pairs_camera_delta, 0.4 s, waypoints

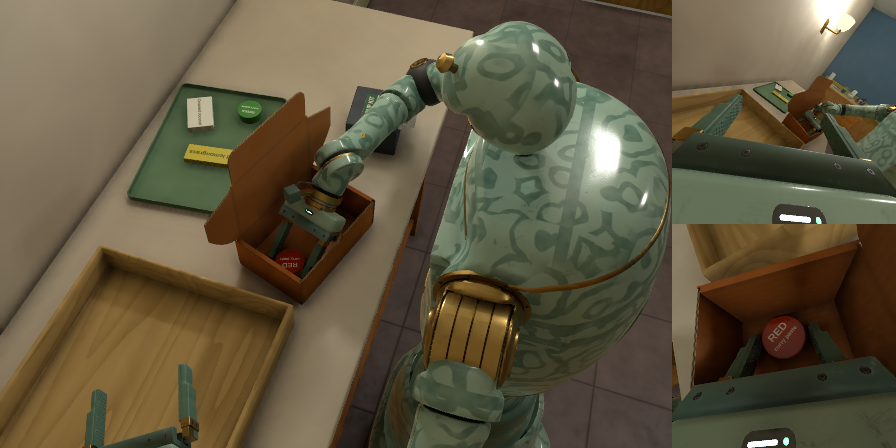R -85 70 1238, -43 87 23, -80 -49 35, 66. L -247 209 835, -16 -76 63, 94 -30 -13, 110. Base. Camera 1071, 0 -58 -82

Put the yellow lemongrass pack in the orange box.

R: position x=+14 y=-97 z=-117 rotation rx=+1.2 ry=-0.1 rz=-1.3 | L: position x=+0 y=+0 z=+0 | base forward=+0 left=+0 turn_left=+0.0
